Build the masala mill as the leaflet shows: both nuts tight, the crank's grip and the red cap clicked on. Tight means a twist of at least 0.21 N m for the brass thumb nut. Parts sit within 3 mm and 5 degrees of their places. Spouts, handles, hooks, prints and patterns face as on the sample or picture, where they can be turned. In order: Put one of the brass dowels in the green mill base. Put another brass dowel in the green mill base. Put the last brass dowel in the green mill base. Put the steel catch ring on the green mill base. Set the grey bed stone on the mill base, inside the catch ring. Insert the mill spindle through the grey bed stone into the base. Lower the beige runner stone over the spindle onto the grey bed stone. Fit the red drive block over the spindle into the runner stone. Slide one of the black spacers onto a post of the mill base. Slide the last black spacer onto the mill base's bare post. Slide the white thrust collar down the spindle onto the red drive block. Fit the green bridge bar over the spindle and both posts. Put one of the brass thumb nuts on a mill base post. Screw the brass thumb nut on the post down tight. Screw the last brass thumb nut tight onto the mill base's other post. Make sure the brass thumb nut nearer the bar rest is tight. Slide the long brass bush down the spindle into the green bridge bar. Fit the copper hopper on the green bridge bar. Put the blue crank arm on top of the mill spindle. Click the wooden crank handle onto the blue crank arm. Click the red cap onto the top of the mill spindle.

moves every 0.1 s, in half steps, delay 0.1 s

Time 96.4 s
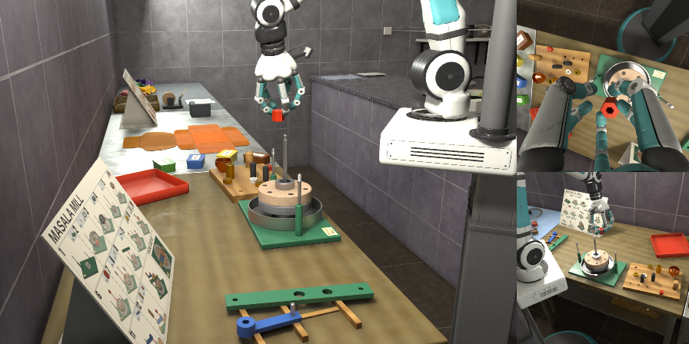C517 R513552563513595529462532413043t500472646i525492645m520522646r480523647l476492645e595443550

R515512460497480500500
R510518480497488500500
R505516493
R503508498
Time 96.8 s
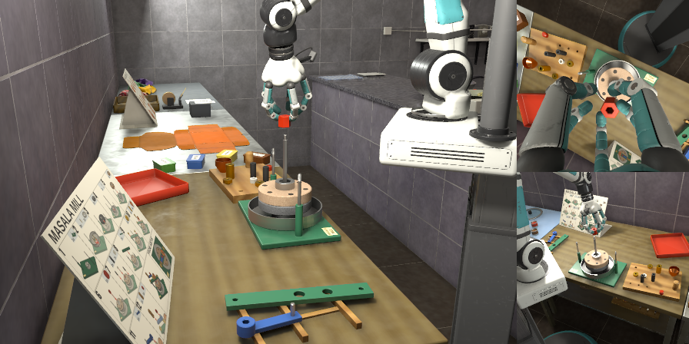C517 R515555557510595529472531409043t500472646i525492645m520522646r480523647l476492645e596443549

R503502500
hold
hold
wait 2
R504498505
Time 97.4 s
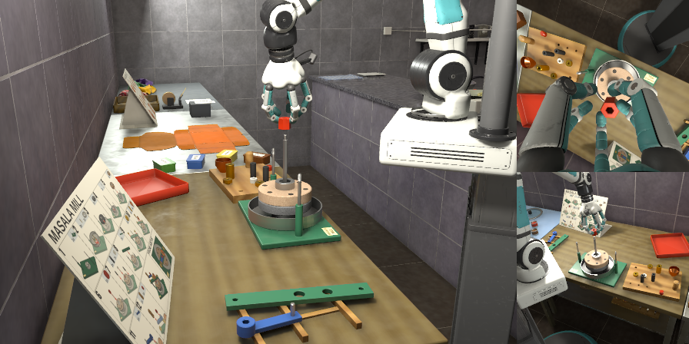C517 R515556557510595529471531409043t500472646i525492645m520522646r480523647l476492645e596443549

hold
hold
hold
R503504500498498501500
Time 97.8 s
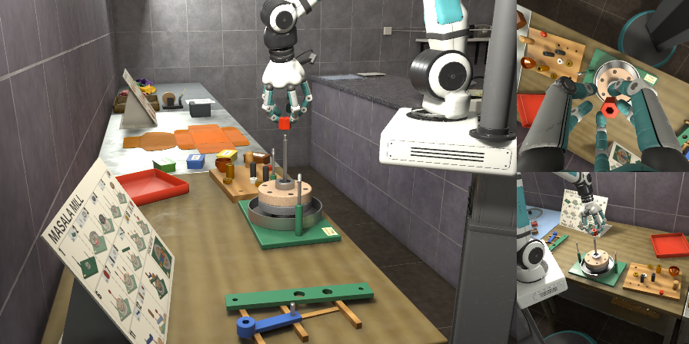C517 R515556558510595529471531409043t500472646i525492645m520522646r480523647l476492645e596443549

R503510500498496501500
R503514500498496501500
R502512499497498502500
R503512500498498501500
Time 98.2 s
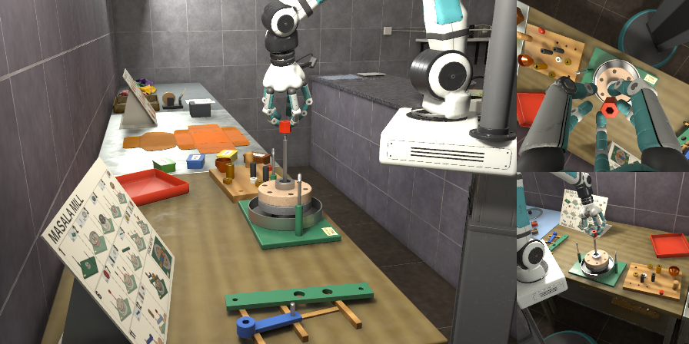C517 R515559557508596528473529408043t500472646i525492645m520522646r480523647l476492645e595443549

R504514502
R503514500
R503514500
R503514500
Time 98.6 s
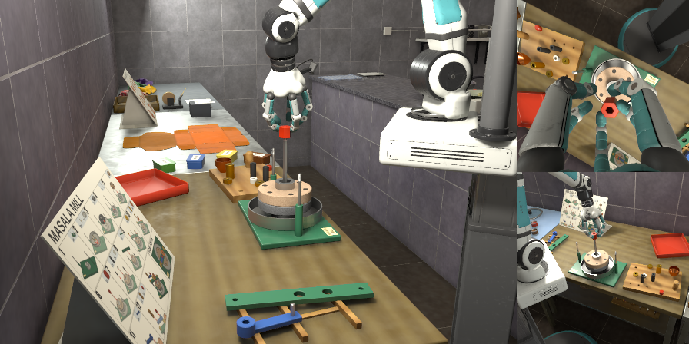C517 R515562557508596528474529408043t500472646i525492645m520522646r480523647l476492645e593444549

R501512502
R501506502
hold
R504498502498500501500
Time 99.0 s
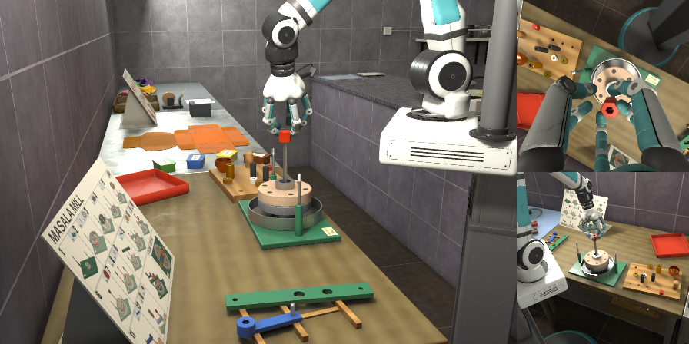C517 R515564557508596528474529408043t500472646i525492645m520522646r480523647l476492645e592444549

hold
hold
R501514502
R501530502497500500500
